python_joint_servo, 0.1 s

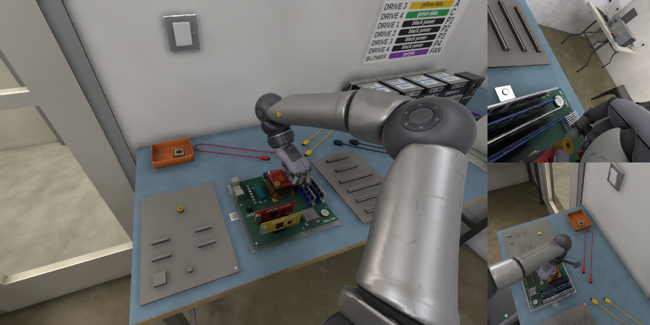R joints 146 46 17 88 131 107 4, 390 -348 57, -1 0 -100, -99 -13 1, 4, tips 15 26 90, 15 49 91, 6 38 52, -8 36 47. Torso joints 651. Base. Head -30 42. Camera 123 -43 475, 64 -37 -67, -50 -87 0
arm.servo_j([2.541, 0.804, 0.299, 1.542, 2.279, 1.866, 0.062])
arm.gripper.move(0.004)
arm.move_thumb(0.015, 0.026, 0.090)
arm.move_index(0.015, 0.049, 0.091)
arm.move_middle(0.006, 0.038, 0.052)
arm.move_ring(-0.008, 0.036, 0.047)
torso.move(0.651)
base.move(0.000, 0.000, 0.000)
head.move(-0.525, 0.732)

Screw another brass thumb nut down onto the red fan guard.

arm.servo_j([2.541, 0.835, 0.216, 1.407, 2.565, 1.820, 0.470])
arm.gripper.move(0.000)
arm.move_thumb(0.015, 0.034, 0.087)
arm.move_index(0.017, 0.041, 0.087)
head.move(-0.527, 0.732)
